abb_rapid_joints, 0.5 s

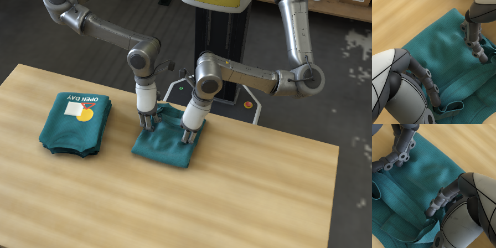R joints 67 47 -80 121 55 -72 85, 552 -59 846, -34 7 -94, 93 16 -33, 76, tips 10 -4 134, 25 70 135, 7 106 135, -11 107 131. L joints 47 33 -48 114 54 -97 66, 562 65 854, -44 -8 -89, -89 16 42, 61, tips 10 4 133, 21 -39 116, 6 -107 135, -12 -108 131. Torso joints 688. Base. Camera 1319 298 1908, -57 -19 -80, -31 95 0
T_ROB_R: MoveAbsJ [67.3,47.2,-80.2,120.5,55.4,-71.8,85.3], vmax, fine, tool0;
T_ROB_R: g_MoveTo 76.4;
T_ROB_R: Set_thumb [9.6,-4.4,134.0];
T_ROB_R: Set_index [25.2,69.9,135.1];
T_ROB_R: Set_middle [6.5,106.5,135.3];
T_ROB_R: Set_ring [-11.2,107.4,130.7];
T_ROB_L: MoveAbsJ [46.8,33.3,-47.7,114.0,53.8,-97.4,65.9], vmax, fine, tool0;
T_ROB_L: g_MoveTo 60.6;
T_ROB_L: Set_thumb [9.7,4.3,133.4];
T_ROB_L: Set_index [21.3,-38.5,116.2];
T_ROB_L: Set_middle [6.4,-106.5,135.3];
T_ROB_L: Set_ring [-11.5,-107.8,131.1];
Set_torso [688.1];
Set_base [0.0,0.0,0.0];

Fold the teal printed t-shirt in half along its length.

T_ROB_R: MoveAbsJ [69.1,46.8,-78.3,117.5,64.7,-71.9,81.9], vmax, fine, tool0;
T_ROB_R: g_MoveTo 76.7;
T_ROB_R: Set_thumb [9.5,-4.4,133.9];
T_ROB_R: Set_index [25.2,69.7,135.1];
T_ROB_R: Set_middle [6.6,107.7,135.5];
T_ROB_R: Set_ring [-11.3,107.3,130.7];
T_ROB_L: MoveAbsJ [47.0,33.3,-47.5,114.2,54.1,-97.7,66.0], vmax, fine, tool0;
T_ROB_L: g_MoveTo 61.7;
T_ROB_L: Set_thumb [9.7,4.7,133.1];
T_ROB_L: Set_index [20.9,-39.1,117.0];
T_ROB_L: Set_middle [6.4,-107.3,135.2];
T_ROB_L: Set_ring [-11.6,-106.9,131.1];
Set_base [-0.1,0.0,0.0];
